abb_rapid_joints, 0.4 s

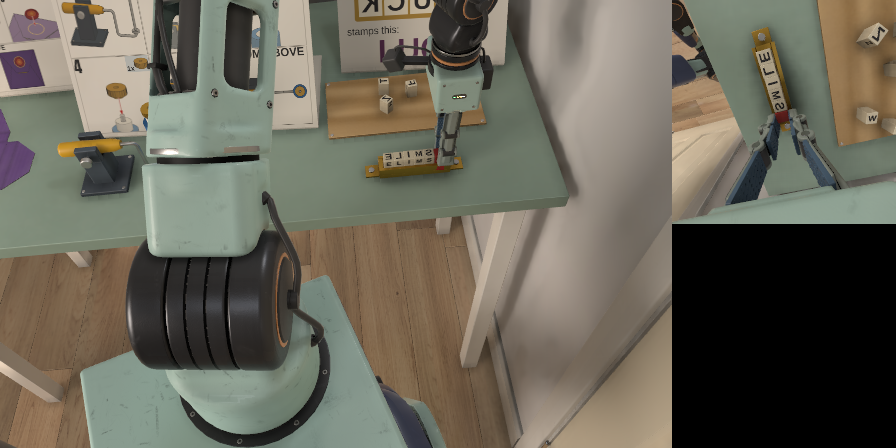R joints 24 47 -36 107 41 41 24, 322 -375 862, 0 0 -100, 95 -32 0, 17. Torso joints 390. Base. Camera -209 -38 1560, 55 -15 -82, -37 -92 -8
MoveAbsJ [24.3,46.5,-36.0,107.0,41.2,40.6,24.1], vmax, fine, tool0;
g_MoveTo 16.9;
Set_torso [390.4];
Set_base [0.0,0.0,0.0];

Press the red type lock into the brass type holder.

MoveAbsJ [25.0,47.7,-35.1,106.7,41.9,39.8,23.7], vmax, fine, tool0;
g_MoveTo 8.3;
Set_base [0.0,0.2,0.0];
